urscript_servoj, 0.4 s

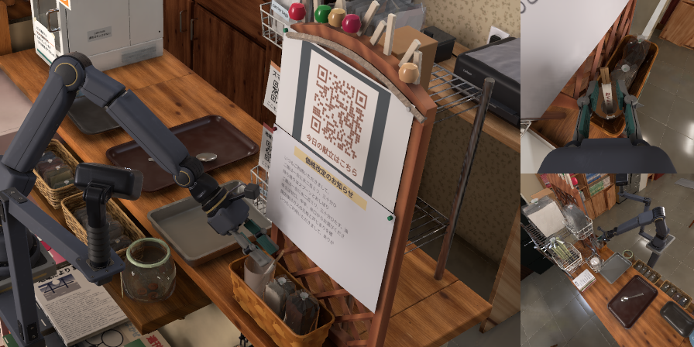R joints 0 28 -47 110 20 0 6, 506 -388 143, 40 -68 -61, -87 -50 0, 30. Camera -287 -1327 1224, 51 63 -58, 80 -59 6
servoj([0.0067, 0.4937, -0.8150, 1.9249, 0.3470, 0.0053, 0.1048])
rq_move(176)

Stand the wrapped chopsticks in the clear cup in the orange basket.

servoj([-0.2037, 0.4230, -1.0249, 1.9857, 0.3348, 0.0643, 0.1096])
rq_move(136)
